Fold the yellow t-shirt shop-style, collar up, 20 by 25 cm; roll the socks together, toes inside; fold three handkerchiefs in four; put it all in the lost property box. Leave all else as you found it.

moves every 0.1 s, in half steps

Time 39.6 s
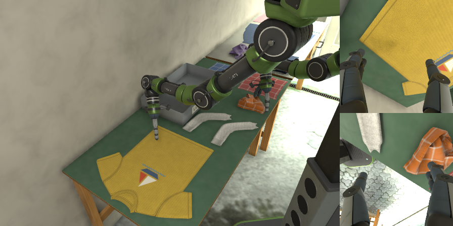C538 R617722552500600500490500599126t500425646i512574647m488574647e652639495 L470722505500600500510500401126t500575645i512426647m488426647e529646465

R504498498 L502498498
B498500503
B493501511
B486502522
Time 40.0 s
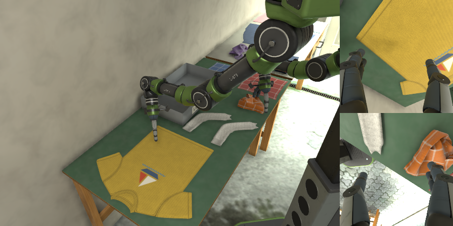C538 R615723550500600499488501599126t500425646i512574647m488574647e651639495 L468723501500600500512500401126t500575645i512426647m488426647e529646463

B479502534
B472502545
B466503554
B461503563
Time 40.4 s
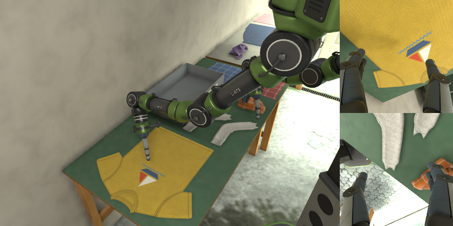C538 R596722535500600500475500597126t500425646i512574647m488574647e641639485 L458723466500600500525500403126t500575645i512426647m488426647e524646439

B457503570
B453503576
B450503580
B448503583
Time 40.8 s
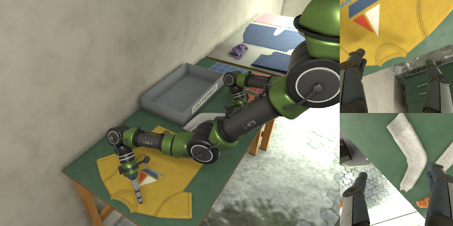C538 R571722505500600500454500589126t500425646i512574647m488574647e627639468 L451723408500600500546500411126t500575645i512426647m488426647e521646398

B448502585
B448503584
B450503581
B452503577
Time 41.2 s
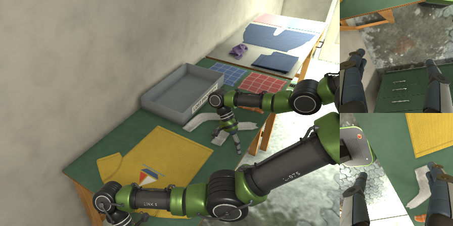C538 R553722468500600500435500576126t500425646i512574647m488574647e615639445 L459723345500600500565500424126t500575645i512426647m488426647e529646352

B456502572
L504496503 B460502565
B465503556
B471503547
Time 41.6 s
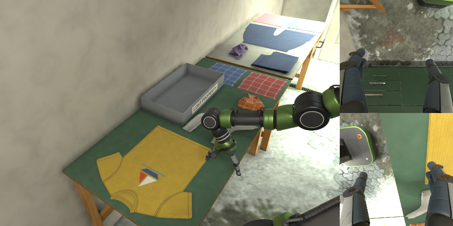C538 R545722438500600500422500563126t500425646i512574647m488574647e609638425 L474722301500600500578500437126t500575645i512426647m488426647e543646317

B477502537
B484501526
B492501514
R502500502
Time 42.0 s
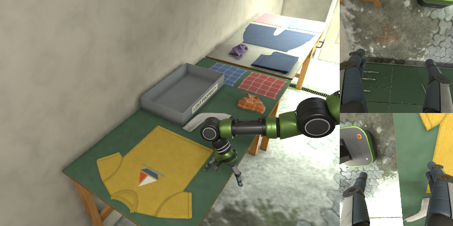C538 R544722426500600500418500558126t500425646i512574647m488574647e608638416 L482722285500600500582500442126t500575645i512426647m488426647e551646303

hold
hold
hold
hold
